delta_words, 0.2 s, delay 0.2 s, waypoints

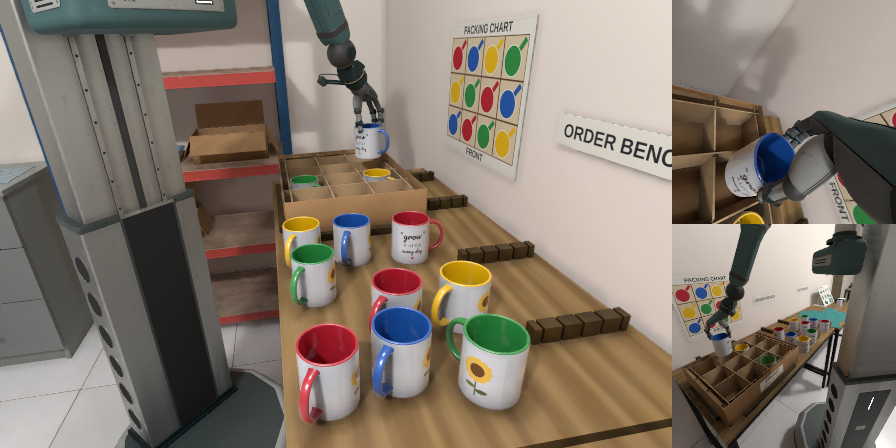R 87 227 1227, 8 99 -7, 60 0 80, 72, tips 15 4 125, 21 92 126, 4 90 125. Base. Camera 442, -2 41 91, 100 5 0

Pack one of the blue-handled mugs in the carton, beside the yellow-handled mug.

R down 16 near 1 cw 1 close 14t502540494i499473498m500486498 B499500500
